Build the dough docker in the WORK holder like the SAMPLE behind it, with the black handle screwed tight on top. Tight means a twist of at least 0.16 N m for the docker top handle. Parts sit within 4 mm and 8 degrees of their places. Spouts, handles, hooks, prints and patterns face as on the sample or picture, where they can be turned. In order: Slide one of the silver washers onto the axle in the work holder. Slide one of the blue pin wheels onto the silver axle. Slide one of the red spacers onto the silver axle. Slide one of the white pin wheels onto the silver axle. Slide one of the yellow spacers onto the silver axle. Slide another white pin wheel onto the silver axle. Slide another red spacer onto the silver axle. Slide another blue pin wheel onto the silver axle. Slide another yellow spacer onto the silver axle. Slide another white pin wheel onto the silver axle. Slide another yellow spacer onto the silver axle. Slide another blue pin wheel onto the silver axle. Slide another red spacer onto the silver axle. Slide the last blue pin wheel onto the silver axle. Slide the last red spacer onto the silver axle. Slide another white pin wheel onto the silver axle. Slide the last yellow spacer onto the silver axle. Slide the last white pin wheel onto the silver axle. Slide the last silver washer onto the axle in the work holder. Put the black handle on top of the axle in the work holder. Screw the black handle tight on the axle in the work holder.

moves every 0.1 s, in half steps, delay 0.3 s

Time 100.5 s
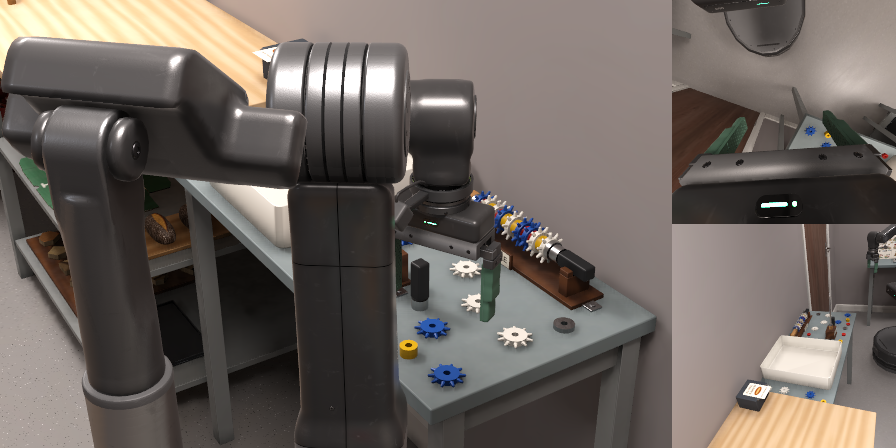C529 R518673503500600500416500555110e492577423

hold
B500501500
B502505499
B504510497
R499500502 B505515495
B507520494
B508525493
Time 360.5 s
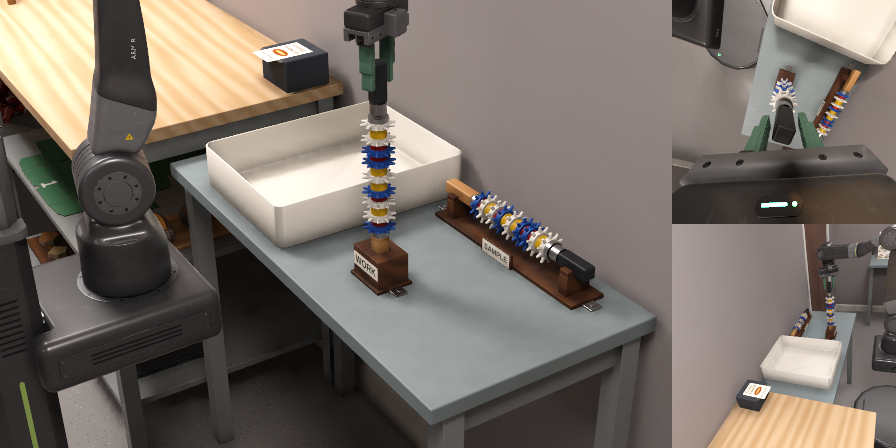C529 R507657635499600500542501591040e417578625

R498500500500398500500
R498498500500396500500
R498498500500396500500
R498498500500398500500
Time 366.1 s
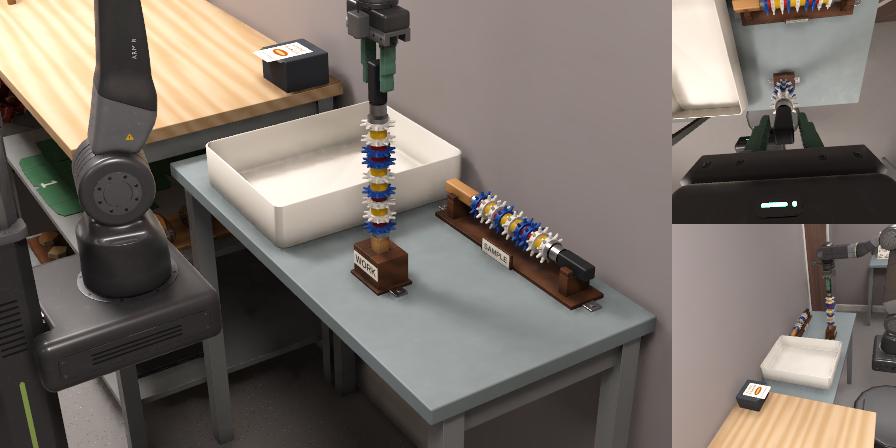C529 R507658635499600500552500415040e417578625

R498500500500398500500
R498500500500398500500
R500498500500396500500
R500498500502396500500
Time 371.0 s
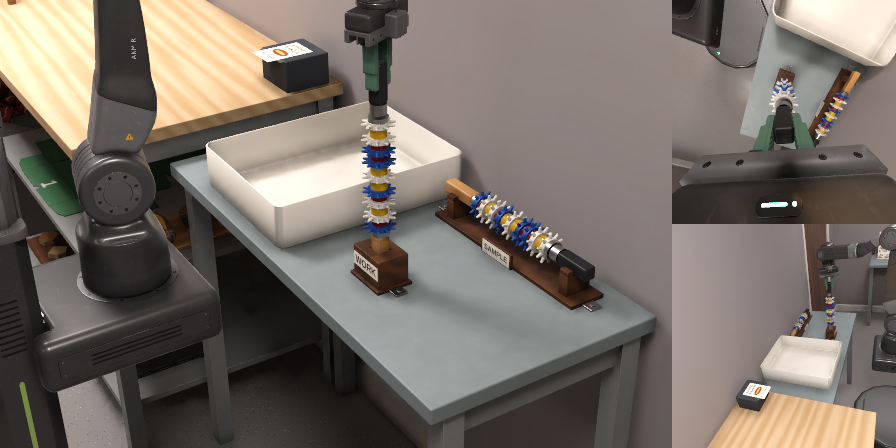C529 R507658635500600500579500561024e417578625

R498500500498602500500
R498500499500604500500
R498500499500604500500
R498500500498604500500
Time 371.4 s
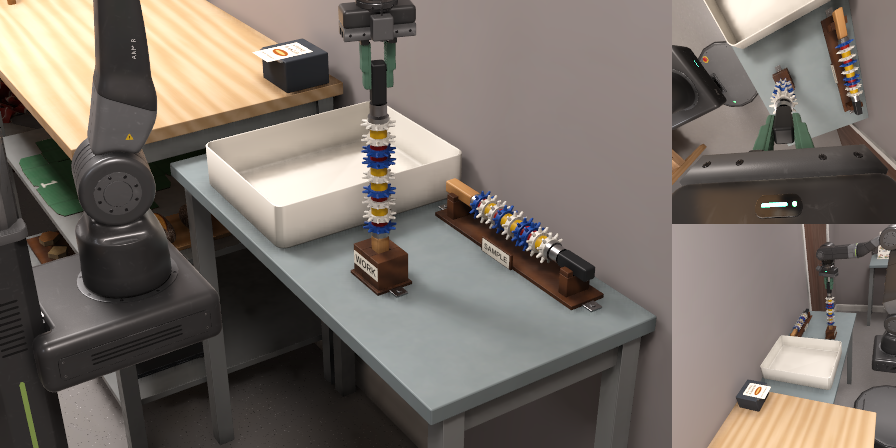C529 R507658635500600500600500498024e417578625

R498500500498602500500
R500500500500592500500
R500500500500556500500
R498500500
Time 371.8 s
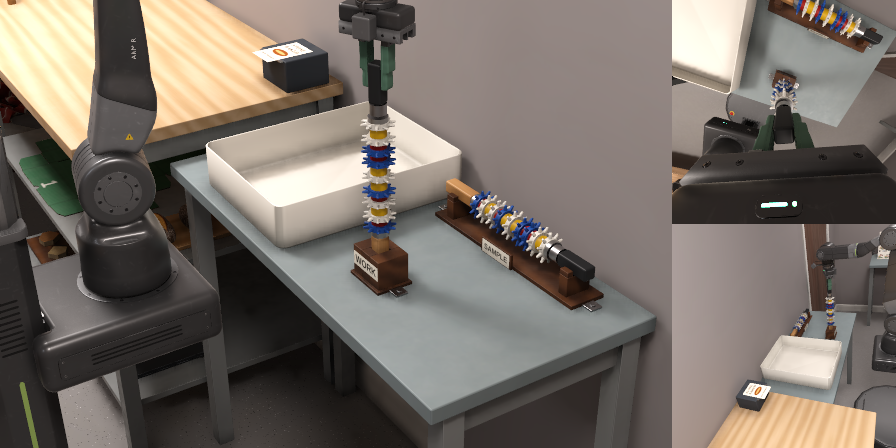C529 R507658635500600500562500422024e417578625

hold
R498500500500500500500
R500500500500500500516
hold
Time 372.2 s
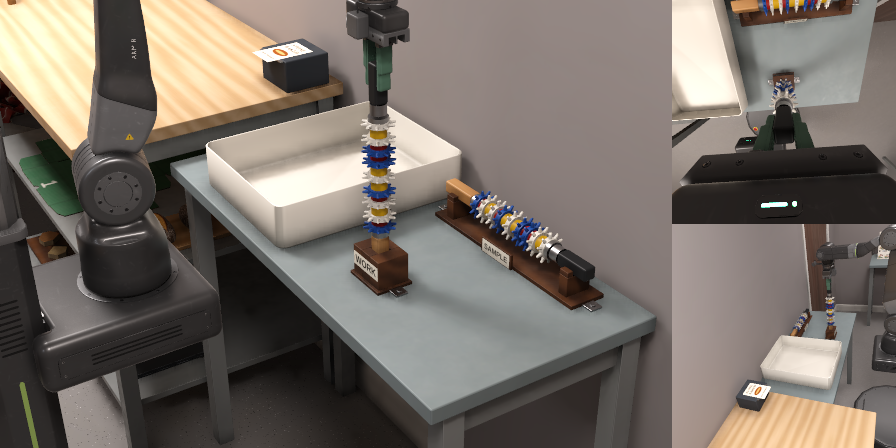C529 R507658635500600500549500413024e417578625

hold
hold
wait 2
R498498499500490500500
R498498499500452500500
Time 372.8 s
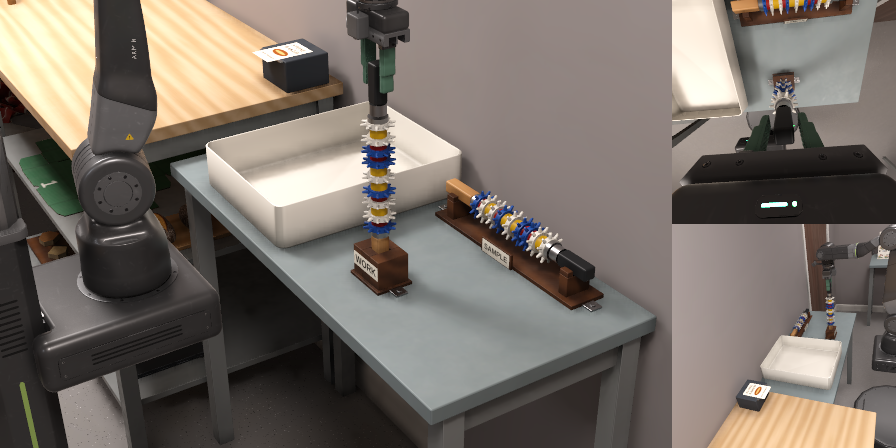C529 R507658635500600500549500413040e417578625

R498500500500416500500
R498500500500400500500
R498498500500398502500
R498498500500398502500
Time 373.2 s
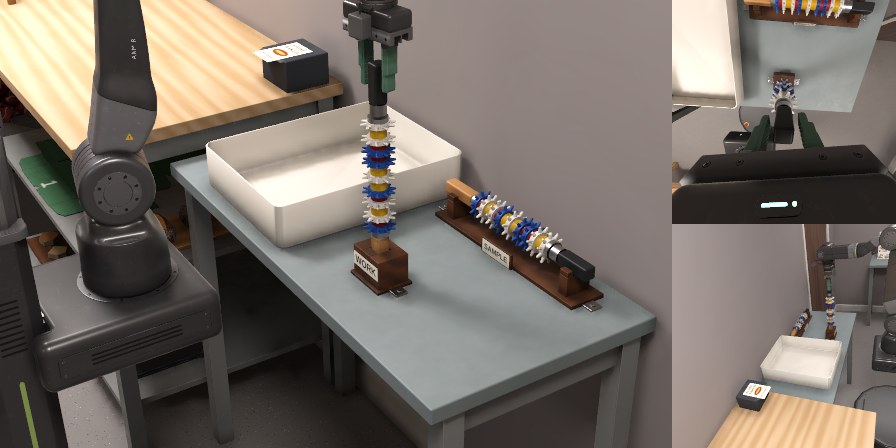C529 R507658635500600500575500434040e417578625

R500500500500396500500
R498500500500396500500
R498500500502398500500
R498498500502398500500
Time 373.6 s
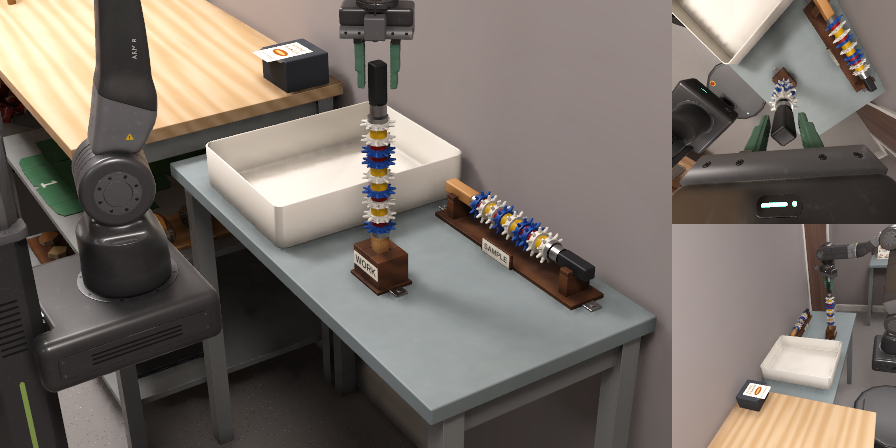C529 R507658635499600499599501517040e417578625

R500498498500398500500
R500500500500398500500
R498500500500396502500
R498500500500396500500
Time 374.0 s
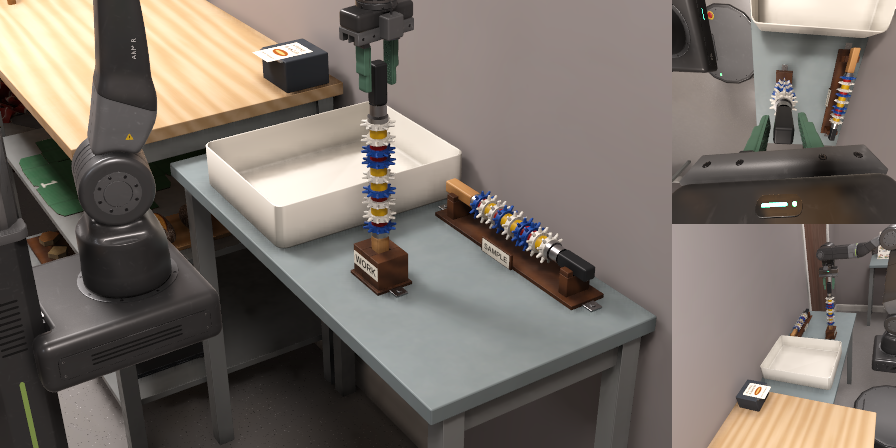C529 R507658635500600500566500575040e417578625

R498500500500398500500
R498498499500398500500
R500498500500398500500
R500498500500398500500
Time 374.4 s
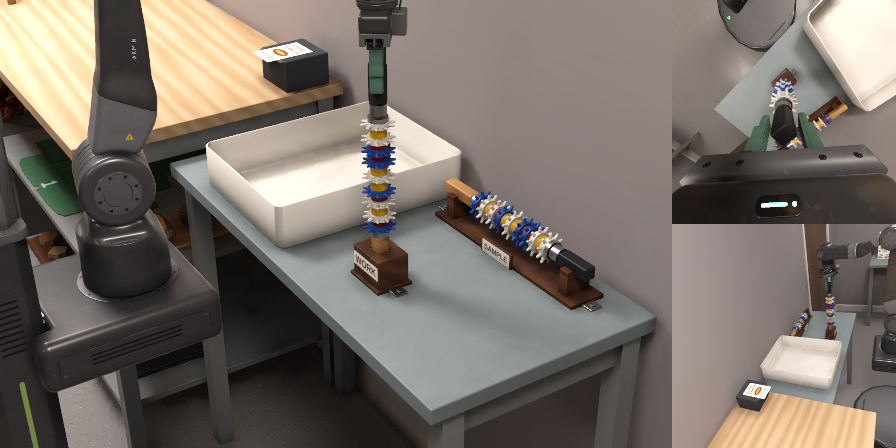C529 R507658635500600500493500600040e417578625

R498500500500396500500
R498500499500396500500
R498500500500398500500
R498498500500398500500
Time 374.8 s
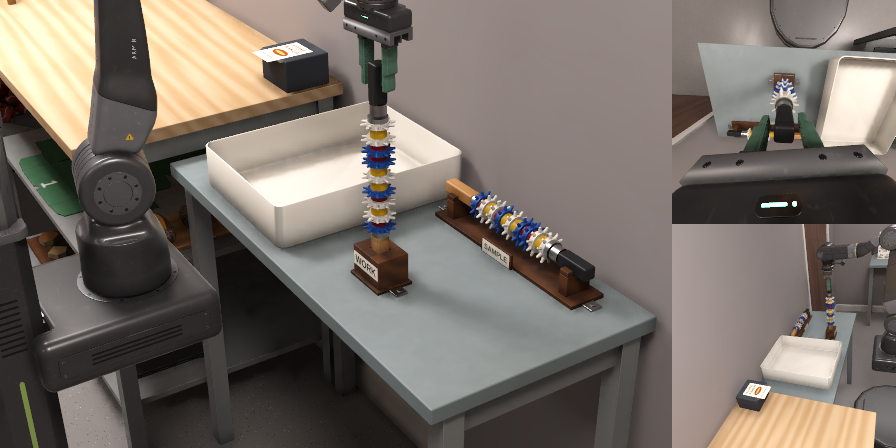C529 R507658635500600500419500558040e417578625

R498498500500396500500
R498500500500396500500
R500500500500408500500
R500500498500446500500
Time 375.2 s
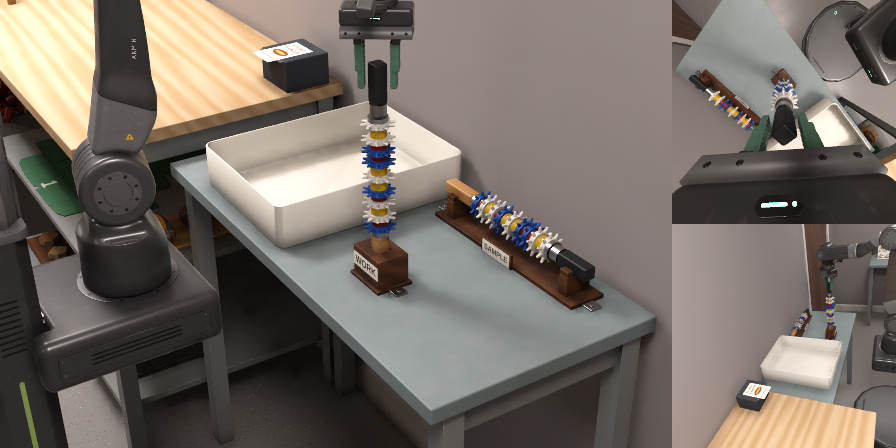C529 R507658635500600500400500493040e417578625

R498498499500482500500
R498498500
R498498500500500500474
R498500500
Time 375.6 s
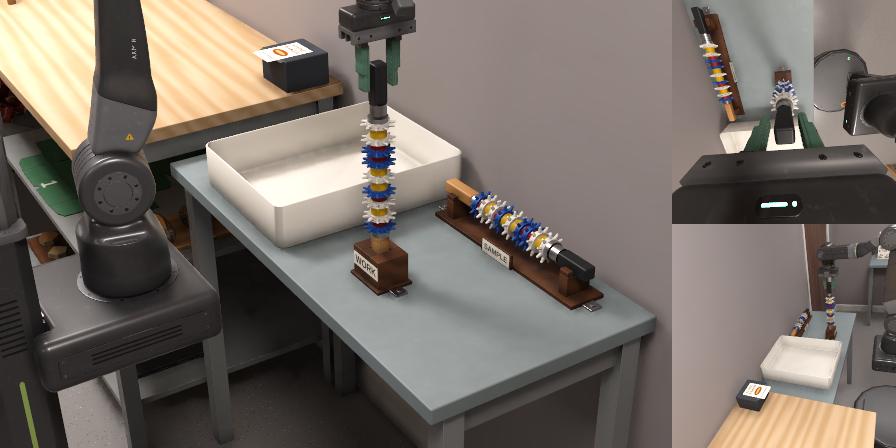C529 R507658635500600500413499451040e417578625

hold
hold
hold
hold
